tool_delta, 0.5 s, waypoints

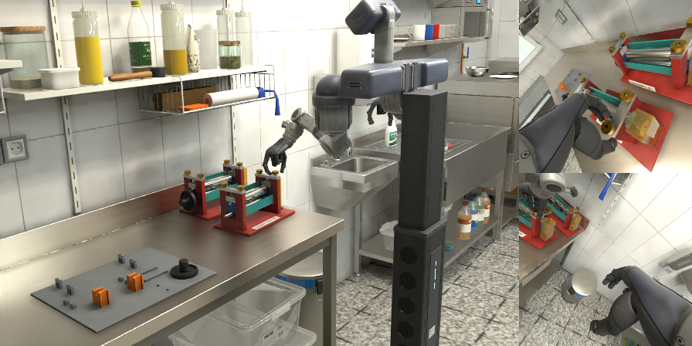R 497 408 2287, 0 100 0, -77 0 64, 70, tips 15 4 124, 24 89 126, 6 89 125, -10 41 65, -22 39 59. L 48 571 2157, 0 100 0, 92 1 40, 40, tips 14 -20 124, 24 -74 125, 6 -75 125, -10 -41 57, -22 -41 51. Base. Camera 768, -1 26 97, 100 3 0

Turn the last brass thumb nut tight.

R500500500500500500501t500500500r500500499l500500500 L487462503500500500512t501511500i500489500m500490499r500500508l501501508 B500500500
